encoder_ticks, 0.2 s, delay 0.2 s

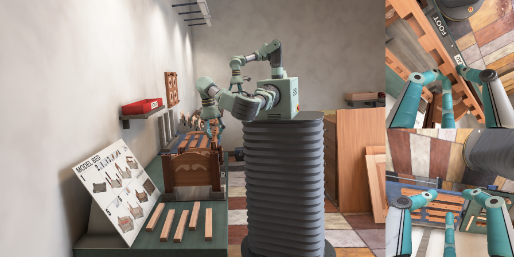R joints -15 132 27 118 -78 93 101, 363 -321 341, 0 0 -100, 0 100 0, 52, tips 0 -34 147, 29 17 147, -30 17 147. L joints 110 96 -90 134 -126 140 -172, 237 431 222, -8 -3 -100, -93 -35 9, 13, tips 0 20 146, 6 -10 142, -5 -10 143. Torso joints 354. Base. Camera -304 1671 506, 46 -87 -17, -89 -45 -8
1879,3553,2358,3385,1160,3105,3200,52,0,-34,147,29,17,147,-30,17,147,3304,3144,1029,3572,613,3636,86,13,0,20,146,6,-10,142,-5,-10,143,354,0,0,2048

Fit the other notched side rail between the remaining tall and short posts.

1879,3553,2358,3385,1160,3105,3200,52,0,-34,147,30,17,147,-30,17,147,3290,3155,1007,3579,619,3591,108,0,0,-1,135,-7,4,131,9,5,130,354,0,0,2048
